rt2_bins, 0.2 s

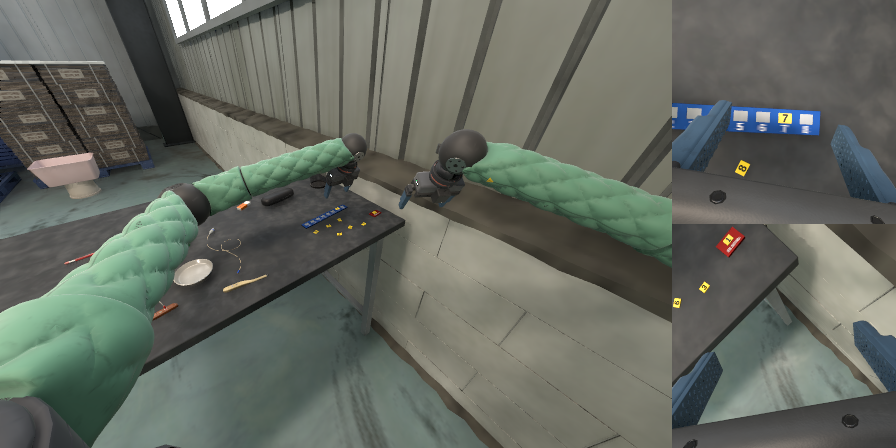R 762 -79 163, 47 17 -87, 34 -94 0, 110. L 915 216 91, 28 33 -90, 76 -65 0, 84. Camera 150 22 488, 79 20 -57, 25 -97 0

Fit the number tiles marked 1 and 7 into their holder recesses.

0 128 128 128 128 128 128 0 116 124 160 133 122 108 0
